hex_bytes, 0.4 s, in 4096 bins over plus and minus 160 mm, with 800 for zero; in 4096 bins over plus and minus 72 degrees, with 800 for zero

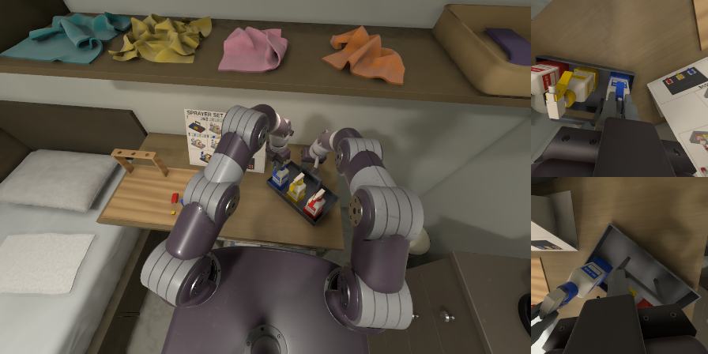R 182 754 566, -21 95 23, 98 21 2, 0. L 48 712 526, -1 100 -1, -69 0 73, 15. Base. Camera 916, 0 84 55, 100 0 0

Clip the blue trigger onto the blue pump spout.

800800800800800800FF58088068017FB8027FFFEB800800800
